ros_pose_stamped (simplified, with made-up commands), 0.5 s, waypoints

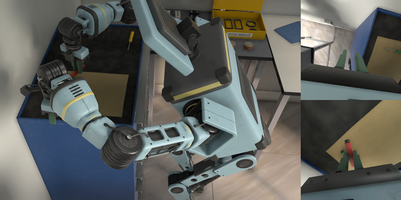R 585 -63 1023, 0 1 -100, -90 44 0, 16. L 587 258 1086, 17 1 -99, 1 -100 -1, 26. Base. Camera 221 958 1961, 3 -68 -73, -100 -7 3
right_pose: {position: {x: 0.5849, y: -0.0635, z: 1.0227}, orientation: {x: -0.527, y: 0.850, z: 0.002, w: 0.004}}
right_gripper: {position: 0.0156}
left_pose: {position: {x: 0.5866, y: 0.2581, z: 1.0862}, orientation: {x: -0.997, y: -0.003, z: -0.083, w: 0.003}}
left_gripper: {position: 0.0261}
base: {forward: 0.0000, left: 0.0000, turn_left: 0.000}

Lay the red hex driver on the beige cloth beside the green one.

right_pose: {position: {x: 0.5894, y: -0.0282, z: 0.9934}, orientation: {x: -0.704, y: 0.710, z: 0.003, w: 0.002}}
right_gripper: {position: 0.0095}
left_pose: {position: {x: 0.5856, y: 0.2579, z: 1.0866}, orientation: {x: -0.997, y: -0.003, z: -0.083, w: 0.003}}
base: {forward: -0.0002, left: -0.0003, turn_left: 0.000}
